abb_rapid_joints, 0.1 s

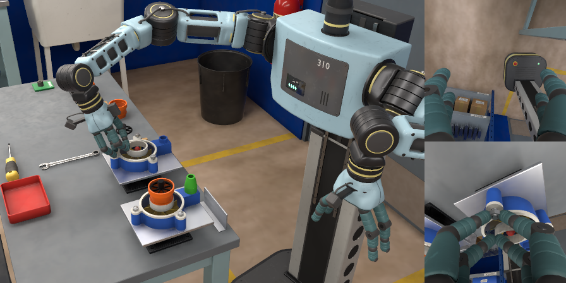R joints 100 40 -114 61 125 -93 145, 518 -275 968, -33 24 -91, -62 -78 2, 8, tips 18 -12 131, 19 12 131, -19 6 130, -19 -6 130. L joints 128 84 -116 124 -80 98 -50, 372 333 1046, 0 0 -100, 0 -100 0, 112, tips 19 66 131, 19 -66 131, -19 -66 131, -19 66 131. Torso joints 708. Base. Camera 1029 686 1682, -55 -64 -54, -77 64 3
T_ROB_R: MoveAbsJ [99.8,40.5,-113.7,61.3,124.5,-93.0,144.9], vmax, fine, tool0;
T_ROB_R: g_MoveTo 8.3;
T_ROB_R: Set_thumb [18.1,-12.5,131.2];
T_ROB_R: Set_index [18.6,12.0,131.5];
T_ROB_R: Set_middle [-18.6,5.9,130.0];
T_ROB_R: Set_ring [-18.6,-5.9,130.0];
T_ROB_L: MoveAbsJ [128.1,83.7,-115.7,124.1,-79.8,97.8,-49.8], vmax, fine, tool0;
T_ROB_L: g_MoveTo 111.7;
T_ROB_L: Set_thumb [18.6,66.1,131.0];
T_ROB_L: Set_index [18.6,-66.1,131.0];
T_ROB_L: Set_middle [-18.6,-66.1,131.0];
T_ROB_L: Set_ring [-18.6,66.1,131.0];
Set_torso [707.8];
Set_base [0.0,0.0,0.0];

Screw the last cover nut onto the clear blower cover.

T_ROB_R: MoveAbsJ [99.9,40.5,-113.7,61.4,124.5,-93.1,145.0], vmax, fine, tool0;
T_ROB_R: g_MoveTo 12.7;
T_ROB_R: Set_thumb [18.1,-15.5,131.2];
T_ROB_R: Set_index [18.6,15.1,131.5];
T_ROB_R: Set_middle [-18.6,8.9,130.0];
T_ROB_R: Set_ring [-18.6,-9.0,130.0];
Set_base [0.1,-0.1,0.0];
